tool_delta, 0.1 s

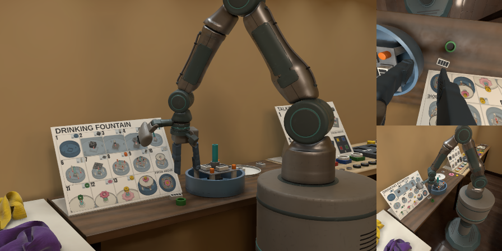R -34 364 1427, -4 99 14, -93 1 -38, 55. Base. Camera 470, 0 14 99, 100 1 0

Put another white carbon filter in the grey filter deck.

R499530533500497504500 B500500500
